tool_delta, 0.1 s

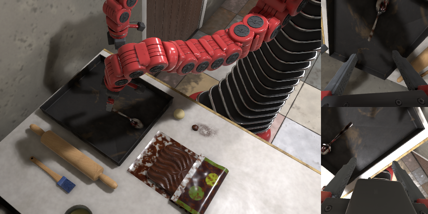R -111 907 815, 0 100 0, -18 0 98, 80. L -131 897 628, -18 95 27, -14 24 -96, 80. Camera 1083, 4 83 55, 100 -5 0

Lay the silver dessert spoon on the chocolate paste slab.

R500500500 L511501551500503510500
